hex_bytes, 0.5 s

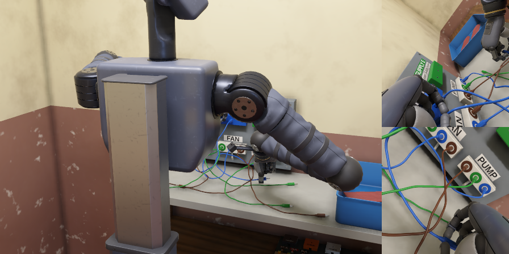R 245 625 1413, 9 100 1, 19 -3 98, 0, tips 18 36 106, 19 56 107, 7 45 62, -10 43 55, -22 42 51. L 113 467 1642, 41 91 10, -86 34 38, 0, tips 18 -38 106, 19 -52 108, 6 -45 63, -10 -43 56, -22 -41 51. Base. Camera 673, 0 28 96, 100 2 0

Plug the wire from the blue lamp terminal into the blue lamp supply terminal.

8848A36DC75B85361FFFF80080080080080080080080080080080080080080080085A8007287DC7ED79CE507D49A08E57A963D8E680080F88480382686180781A845800800800
